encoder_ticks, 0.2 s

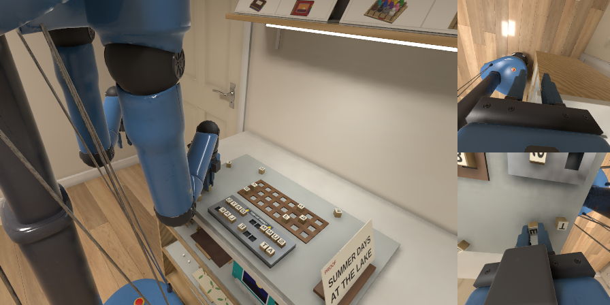R joints -38 5 102 0 -107 111, 382 21 891, 0 1 -100, -95 -30 0, 19. L joints 55 -7 121 0 -113 -145, 249 459 919, 0 0 -100, 100 0 0, 34. Torso joints 751. Base. Camera -104 -613 1502, 59 63 -51, 75 -66 4
1617,2103,3209,2050,835,3306,19,2679,1964,3421,2051,758,397,34,751,0,0,2048

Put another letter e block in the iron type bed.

1625,2100,3263,2050,785,3309,0,2679,1964,3422,2051,757,397,34,751,0,0,2048
